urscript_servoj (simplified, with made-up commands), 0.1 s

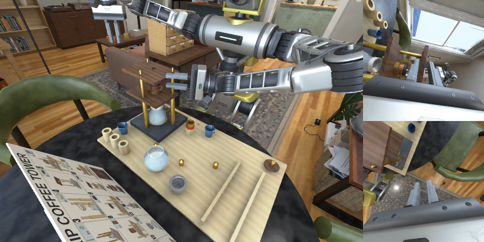R joints 127 70 -101 99 -73 111 -9, 386 -369 1104, 0 0 -100, 66 -75 0, 17. L joints 101 33 -125 132 -40 -50 38, 401 -53 1033, 56 -83 0, 0 0 100, 24. Torso joints 378. Base. Camera 792 312 1296, -61 -47 -64, -64 77 4
right: servoj([2.2132, 1.2142, -1.7568, 1.7361, -1.2719, 1.9429, -0.1632])
right: rq_move(215)
left: servoj([1.7693, 0.5842, -2.1879, 2.3069, -0.6941, -0.8663, 0.6613])
left: rq_move(200)
set_torso([0.378])
set_base([0.000, 0.000, 0.0000])

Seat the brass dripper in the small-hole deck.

right: servoj([2.2146, 1.2124, -1.7559, 1.7339, -1.2709, 1.9453, -0.1632])
left: servoj([1.7783, 0.6760, -2.1973, 2.2947, -0.7527, -0.7476, 0.6528])
set_torso([0.377])
set_base([0.000, 0.000, -0.0001])
